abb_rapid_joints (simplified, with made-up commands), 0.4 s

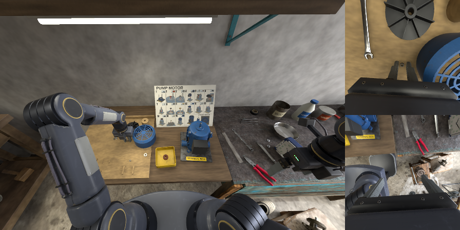R joints -28 -40 -24 114 -36 104 1, 173 -380 1172, 0 0 -100, 0 -100 0, 104. L joints 3 42 -10 97 -20 40 5, 486 281 884, 0 0 -100, 1 -100 0, 21. Torso joints 561. Base. Camera 51 -3 1575, 69 -2 -73, -3 -100 0
T_ROB_R: MoveAbsJ [-28.2,-40.0,-23.6,114.5,-36.0,103.9,1.4], v10, fine, tool0;
T_ROB_R: g_MoveTo 104.0;
T_ROB_L: MoveAbsJ [3.1,41.6,-9.9,96.6,-20.5,40.4,5.4], v10, fine, tool0;
T_ROB_L: g_MoveTo 21.1;
Set_torso [560.6];
Set_base [0.0,0.0,0.0];

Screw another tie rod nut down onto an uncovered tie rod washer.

T_ROB_R: MoveAbsJ [-28.2,-39.9,-23.6,114.4,-36.0,103.9,1.4], v10, fine, tool0;
T_ROB_L: MoveAbsJ [3.1,41.8,-9.9,96.5,-20.5,40.4,5.5], v10, fine, tool0;
T_ROB_L: g_MoveTo 11.0;
Set_base [-0.1,-0.1,0.0];
